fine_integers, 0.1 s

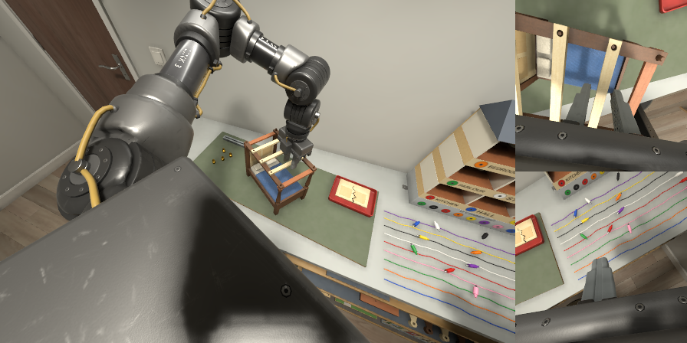R 488 -321 1095, 57 6 -82, 9 -100 -1, 0. L 469 272 1039, 0 0 -100, -22 -98 0, 30. Base. Head 46 53. Camera 102 53 1532, 42 43 -80, 72 -69 0
48816,-32063,109503,-29595,-1360,-9336,0,46861,27167,103905,-31201,3423,62,2974,0,0,0,8042,9263

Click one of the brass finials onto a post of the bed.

48823,-32075,109497,-29595,-1361,-9338,15,46870,27164,104360,-31206,3422,57,2974,-4,0,-1,8035,9258
